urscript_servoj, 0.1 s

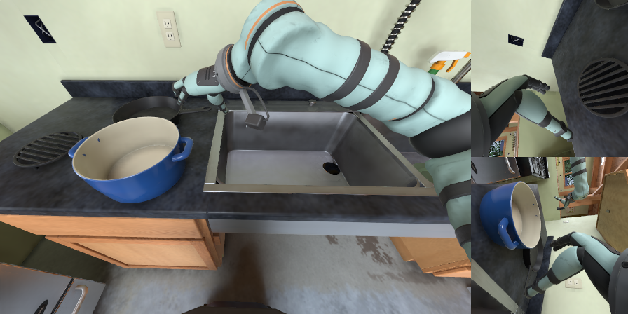R joints 105 43 -54 105 88 -67 15, 522 84 1117, 60 16 -79, 2 98 22, 81, tips 13 -10 103, 18 89 104, 3 90 105. L joints 124 101 -101 78 93 -87 43, 526 639 1105, -14 44 -89, -91 -40 -6, 81, tips 13 10 103, 18 -89 104, 3 -90 105. Torso joints 169. Camera 199 4 1285, 70 2 -72, 2 -100 0
servoj([1.8306, 0.7496, -0.9447, 1.8408, 1.5412, -1.1755, 0.2599]) # right
rq_move(0) # right
set_thumb([0.013, -0.010, 0.103]) # right
set_index([0.018, 0.089, 0.104]) # right
set_middle([0.003, 0.090, 0.105]) # right
servoj([2.1583, 1.7713, -1.7568, 1.3660, 1.6254, -1.5117, 0.7542]) # left
rq_move(0) # left
set_thumb([0.013, 0.010, 0.103]) # left
set_index([0.018, -0.089, 0.104]) # left
set_middle([0.003, -0.090, 0.105]) # left
set_torso([0.169])

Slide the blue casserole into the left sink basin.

servoj([1.9657, 0.6503, -1.0314, 1.7614, 1.6745, -1.2680, 0.3483]) # right
servoj([2.1596, 1.7703, -1.7564, 1.3660, 1.6265, -1.5141, 0.7552]) # left
